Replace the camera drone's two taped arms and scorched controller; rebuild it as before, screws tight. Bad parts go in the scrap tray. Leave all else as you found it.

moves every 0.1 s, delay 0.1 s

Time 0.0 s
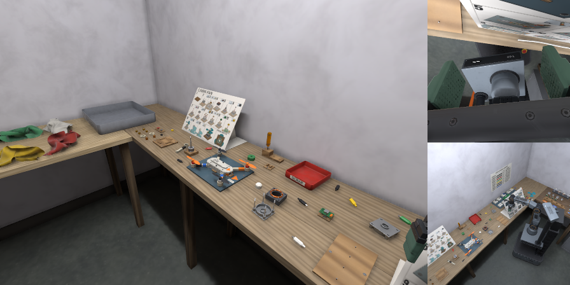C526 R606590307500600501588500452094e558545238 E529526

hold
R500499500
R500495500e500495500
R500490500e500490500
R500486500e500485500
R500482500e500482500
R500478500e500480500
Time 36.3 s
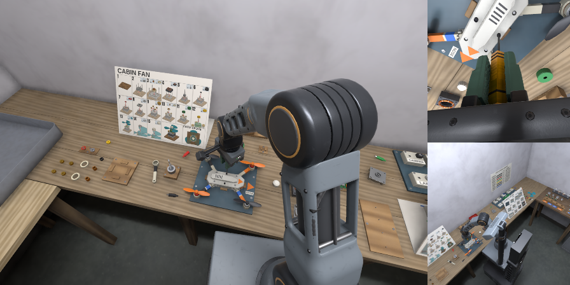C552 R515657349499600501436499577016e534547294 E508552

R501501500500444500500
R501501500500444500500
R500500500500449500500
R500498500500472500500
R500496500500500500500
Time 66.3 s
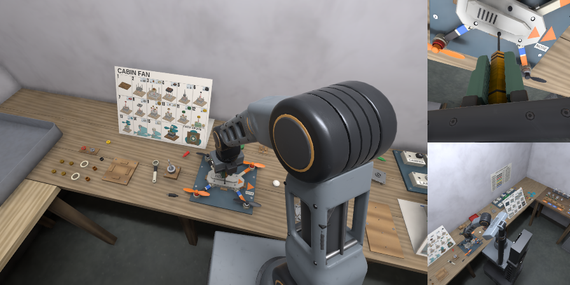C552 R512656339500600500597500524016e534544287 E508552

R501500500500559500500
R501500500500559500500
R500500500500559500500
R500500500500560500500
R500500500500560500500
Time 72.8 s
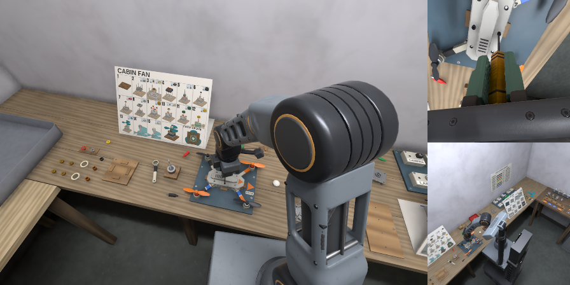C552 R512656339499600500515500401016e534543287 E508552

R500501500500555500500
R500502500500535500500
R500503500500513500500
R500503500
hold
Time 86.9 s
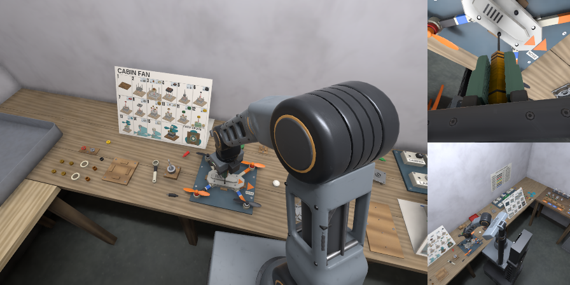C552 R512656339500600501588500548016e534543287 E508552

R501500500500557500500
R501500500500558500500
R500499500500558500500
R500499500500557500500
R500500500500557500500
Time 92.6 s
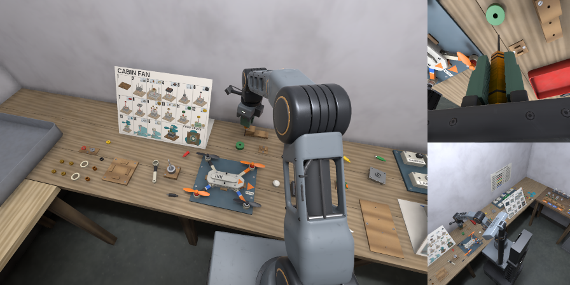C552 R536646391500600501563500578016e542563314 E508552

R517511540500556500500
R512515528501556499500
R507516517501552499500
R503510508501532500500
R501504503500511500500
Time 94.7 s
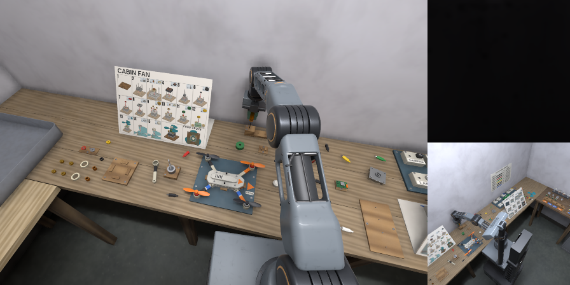C552 R544657409499600501597501477016e546586327 E508552

R500505500
R500510500
R500513500
R500513500
R500511499
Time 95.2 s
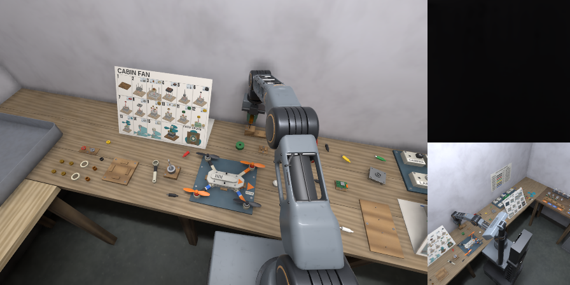C552 R544661409500600501597501477016e546587328 E508552

R500507500
R500503500
hold
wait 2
R500500499500500500521
hold
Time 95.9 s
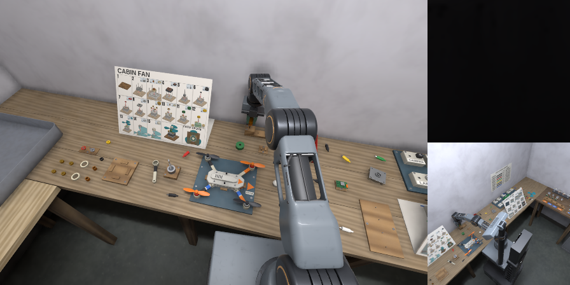C552 R544664409499600501597501477016e546589329 E508552

hold
hold
hold
hold
hold
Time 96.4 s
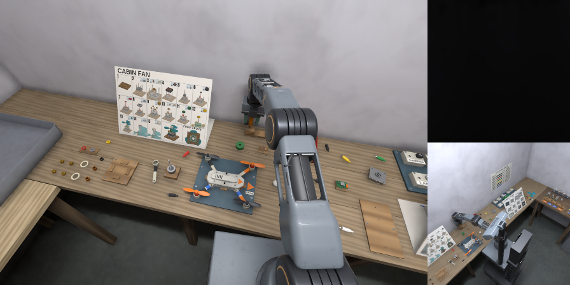C552 R544664409499600501597501477037e546589328 E508552

hold
R498495490500500500536
R495489479
R492482467
R490482460500497500500
R485492457500482500500
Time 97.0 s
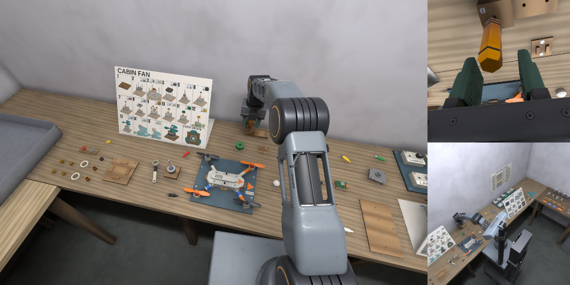C552 R541659399499600501597501477049e545577323 E508552

R479504456500466500500
R474511452499459500500
R471513446499458500500
R470513443500458500500
R470514443500458500500
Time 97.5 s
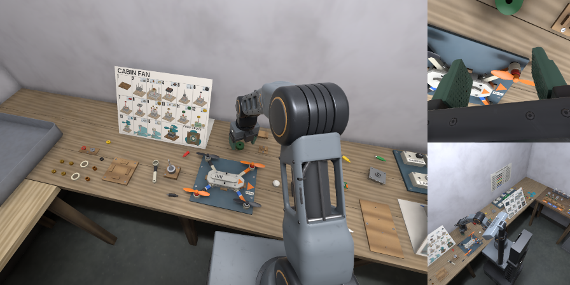C552 R528663373499600501591500541073e539559310 E508552

R471515445499458500500
R473516449499458500500
R479517459500458500500
R485517470500461500500
R492516484499475500500
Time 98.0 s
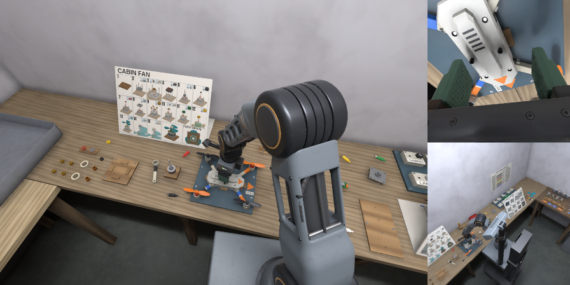C552 R515671347500600501536499593073e532552301 E508552

R498514495
R500513500
R500510501
R500506500
hold
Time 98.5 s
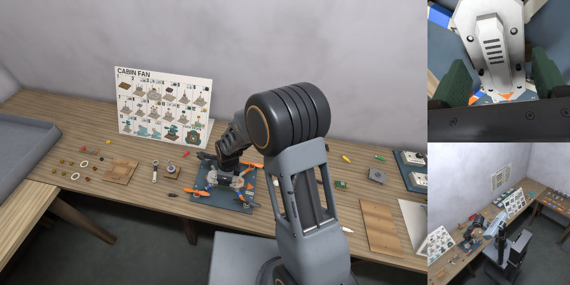C552 R513678344500600500522500598073e529556304 E508552

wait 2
R500500501500500500460
R500500501500500500460
R500500501500500500460
hold
R501500500500500500460
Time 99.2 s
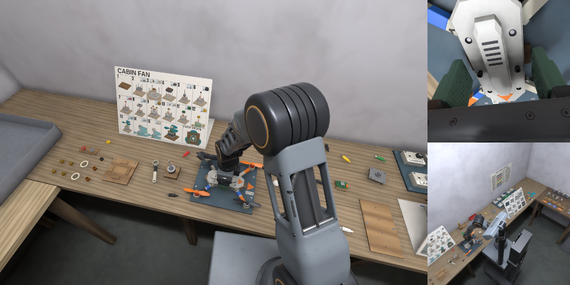C552 R513678345499600500522500598070e529556304 E508552

R501500500500500500460
R500500500500500500490
R500500500500500500490
R500500500500500500490
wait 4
R500496500
R500493500
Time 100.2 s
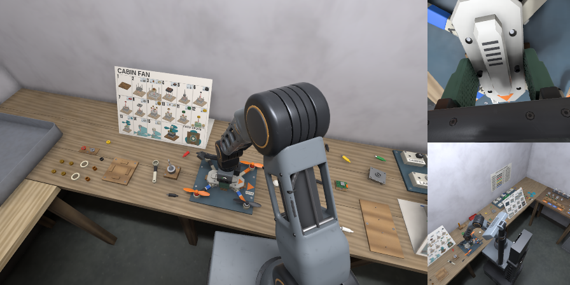C552 R514678345499600500522500598057e529556304 E508552

hold
hold
R500500500
hold
R500498500
R500493500
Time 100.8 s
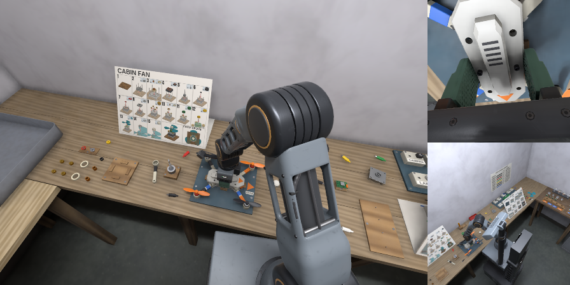C552 R514677345499600500522500598057e529555303 E508552

R500486500
R502471500
R505457499
R514448497
R525446494
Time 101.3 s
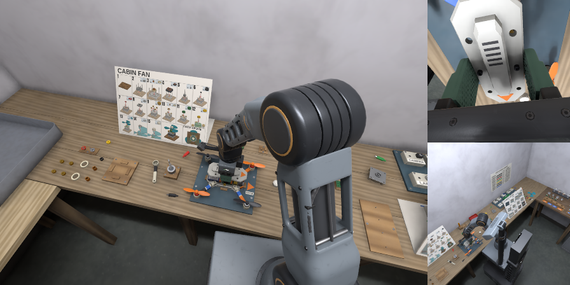C552 R515662344499600501522499598057e532548295 E508552

R540455490
R552468487
R560482485
R563492484
R565498484
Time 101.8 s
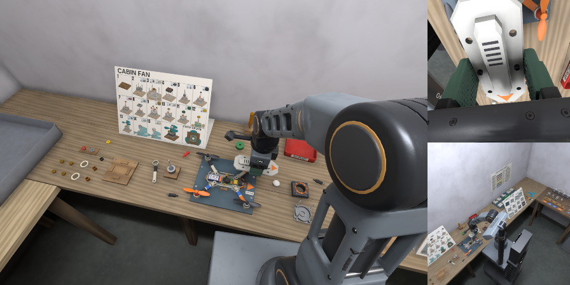C552 R540644338499600501522499598057e545538276 E508552

R565500484
R565501484
R565501483500500499500
R565501483
R565501484
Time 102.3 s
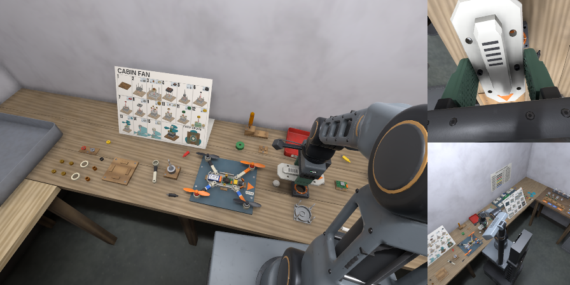C552 R575643329499600501522499598057e553537271 E508552

R565506484
R563513484
R557527486
R548540488
R533552491
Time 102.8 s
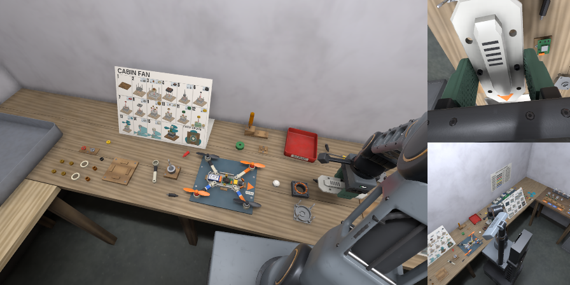C552 R607651321499600501522499598057e566540276 E508552

R519557494
R508552497
R503543499
R501532499
R500524499
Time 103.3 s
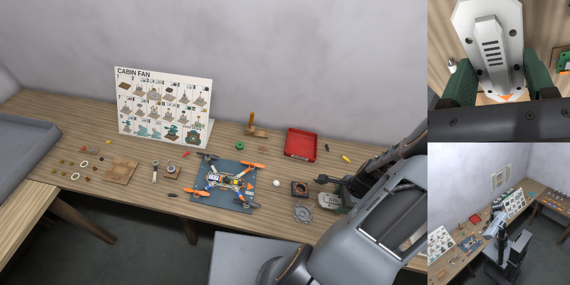C552 R614677319500600500522500598057e583553289 E508552

R500518500
R500515500
R500508500
hold
R500500500
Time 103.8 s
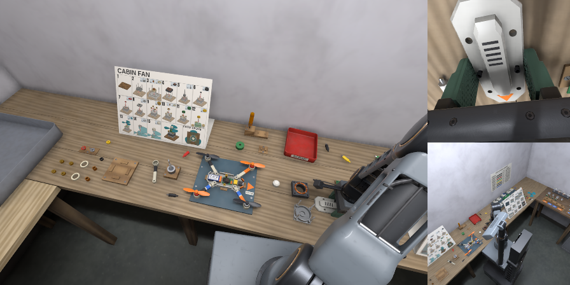C552 R614685319500600501522499598057e588559293 E508552

hold
hold
hold
R499500500500500500521
hold
R500500500
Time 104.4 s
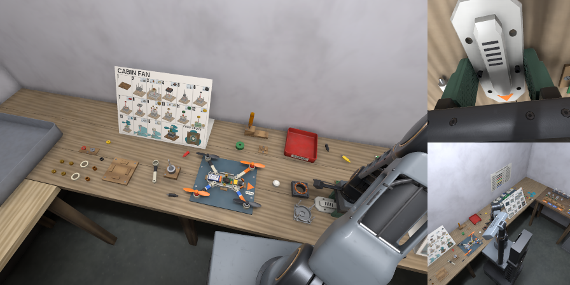C552 R614685319500600501522499598057e588559294 E508552

hold
hold
hold
hold
hold
R500487500500500500460
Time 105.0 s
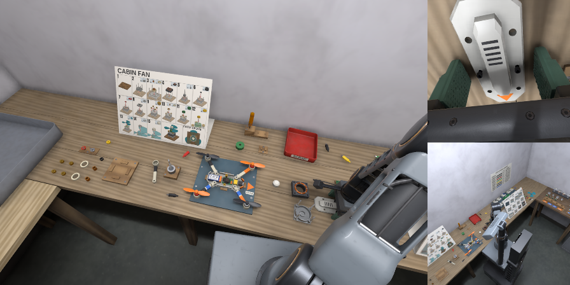C552 R614685319500600501522499598078e588559294 E508552

R499474500500500500460
R495463500500500500460
R488458501
R471458503
R454464504500500501460
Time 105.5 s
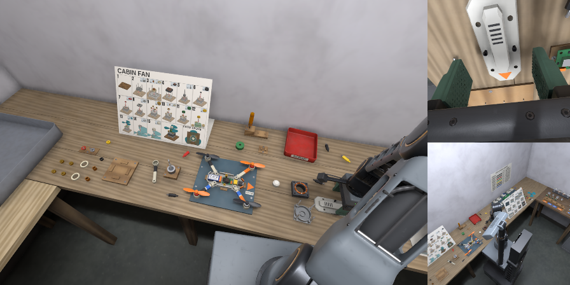C552 R612670319501600501522499598070e579549286 E508552

R443476505
R437488505
R435496505
R434499505
R434500504
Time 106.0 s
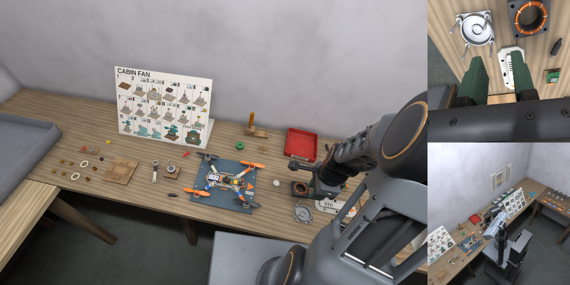C552 R582659322500600501522499597030e560540279 E508552

R434501505
R434501505
R434501505
R434500505
R434500505
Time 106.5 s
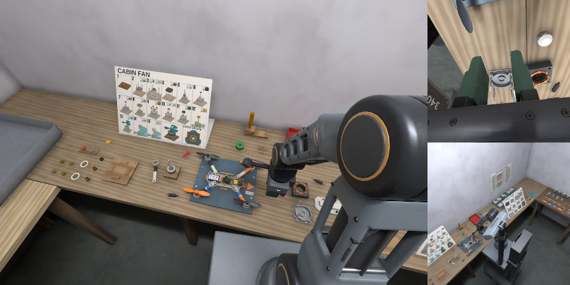C552 R547659325500600501522499597030e547538278 E508552

R434501505
R434502505
R433503505
R434505505
R437512505
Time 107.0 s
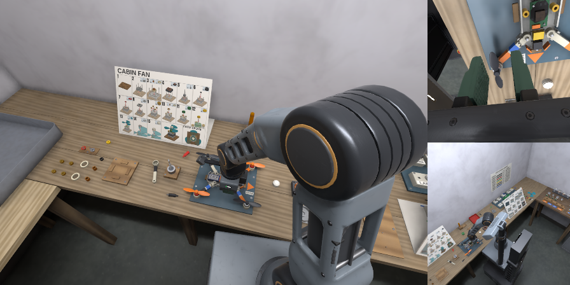C552 R512659327500600501522499597030e534541282 E508552

R444519505
R460526503
R477529501
R490526500
R497521500
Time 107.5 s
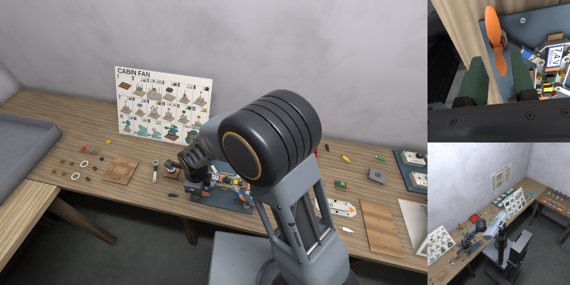C552 R487669329499600501522499598030e518551291 E508552

R500516500500500500500
R501513500
R500507500
R500502500
hold
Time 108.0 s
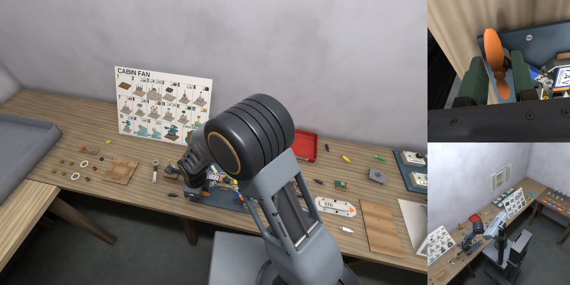C552 R486677329499600500522500598030e514555295 E508552

hold
R500500501500501500484
hold
hold
hold
hold
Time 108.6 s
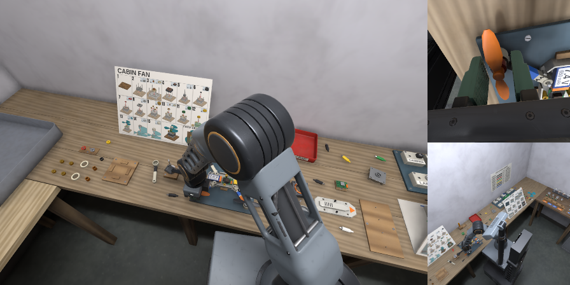C552 R486677329499600501523500597026e514555295 E508552

hold
hold
R500500501500500500496
hold
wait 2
R500494500
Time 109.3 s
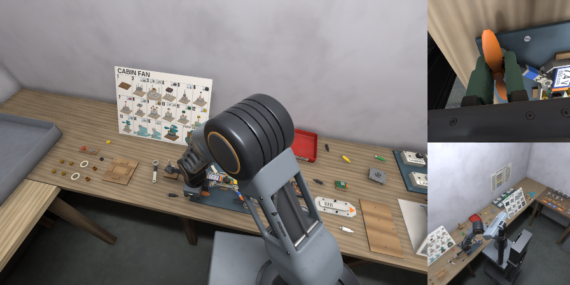C552 R486677330499600500523500597017e514556295 E508552

R500488500
R501485499
R502486499500499500500
R512489496500494500500
R524493492500489500500
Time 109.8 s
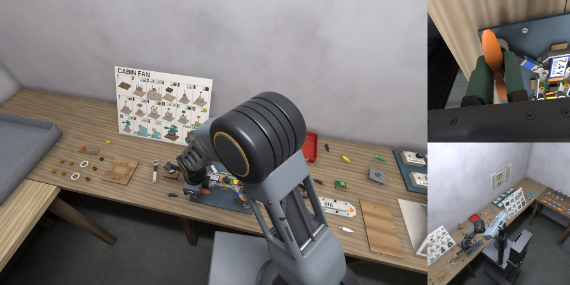C552 R487672329499600501522500597017e516552292 E508552

R533498488500486500500
R536502487500486500500
R531505489500486500500
R523507492500487499500
R512511495500492499500
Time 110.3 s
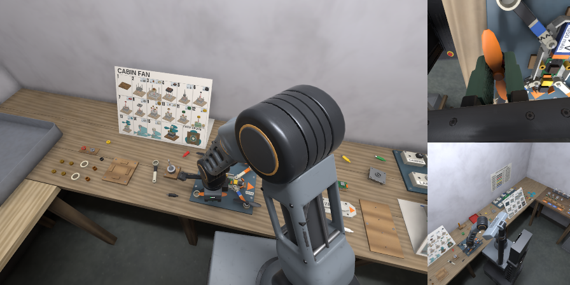C552 R502671324498600501499499600017e524547290 E508552

R504515498500497500500
R501516500
R500513500
R500507500
R500502500
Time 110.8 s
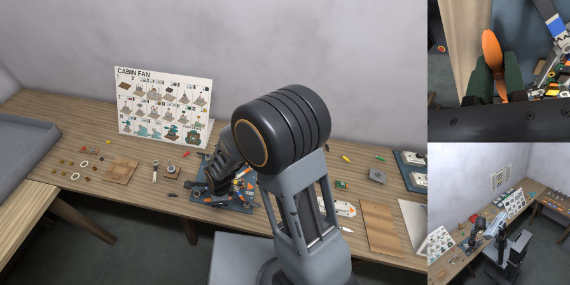C552 R506678323499600501491499600017e523551295 E508552

hold
hold
R500500500500500500511
hold
hold
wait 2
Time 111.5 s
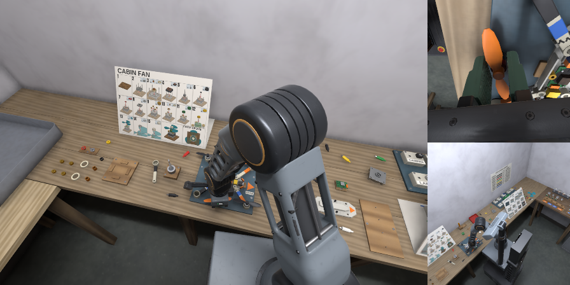C552 R506679323499600501491499600027e522551295 E508552

hold
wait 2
R500483500500500500496
R497469502500497500500
R486476515500484500500
R473494528500471500500
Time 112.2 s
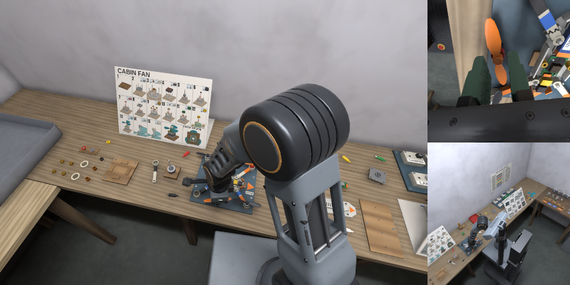C552 R504671324499600501487499599024e525547291 E508552

R471511530500464500500
R478519522500465500500
R489520511500478500500
R496518504500492500500
R500515500
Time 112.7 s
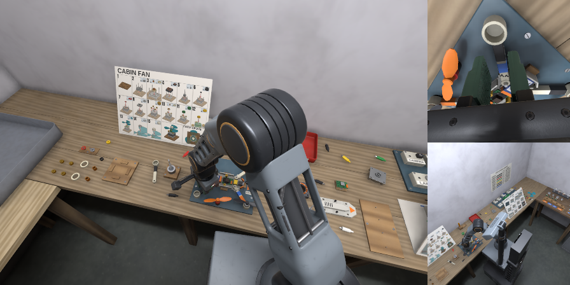C552 R494677335499600500440500580024e518555298 E508552

R501513500
R500508500
hold
hold
hold
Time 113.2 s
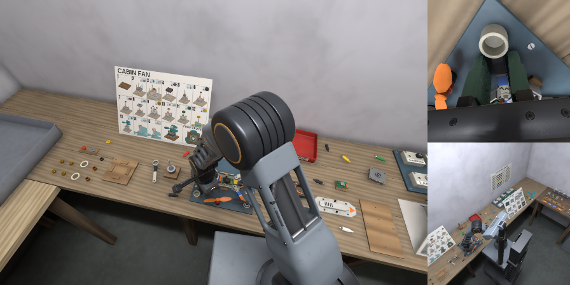C552 R494682335499600500440499580024e516558301 E508552

R500500501500501500476
R499500502
R499500502500501500500
hold
hold
hold
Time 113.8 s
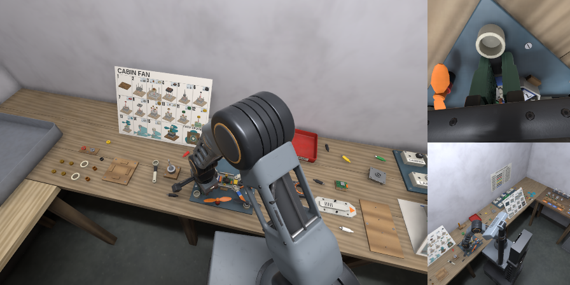C552 R493682335499600500441499581011e516559301 E508552

hold
hold
R500491500
R500483500
R500479500
R502478501500501500500
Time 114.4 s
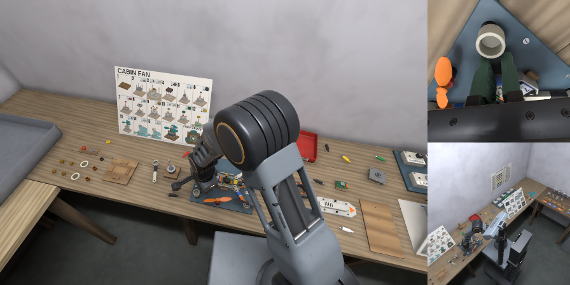C552 R493678335499600500441499581011e518556299 E508552

R512476505500505500500
R525475509500510500500
R540481515500513500500
R551488520500513500500
R556495522500513500500
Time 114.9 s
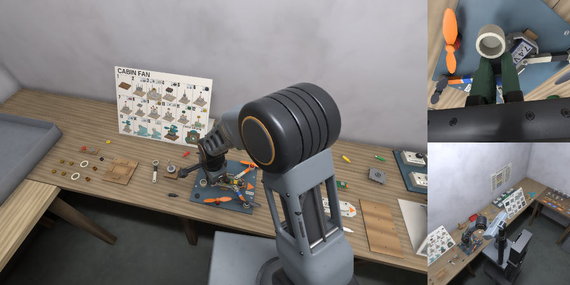C552 R503666339499600501451499587011e527549294 E508552

R557498522500513499500
R556500522500513499500
R557500522500513499500
R557501522500513499500
R557501522500513499500
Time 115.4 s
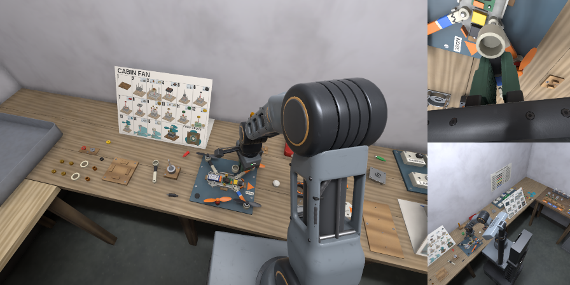C552 R534665351499600501474499597011e541549299 E508552

R557501523500512499500
R557501523500512500500
R558501523501513500500
R557501522501513499500
R557501522500513499500
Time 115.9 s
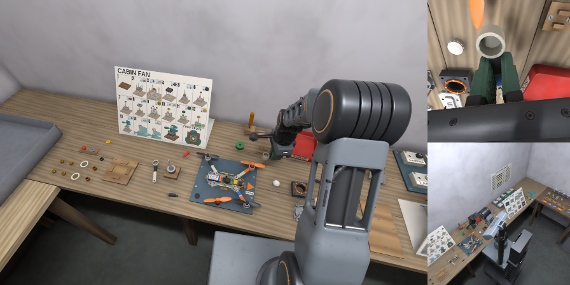C552 R564665363499600501497499600011e556554305 E508552

R557502523500513499500
R555504522500513499500
R551507520500513499500
R540511516500513500500
R528514511501512500500
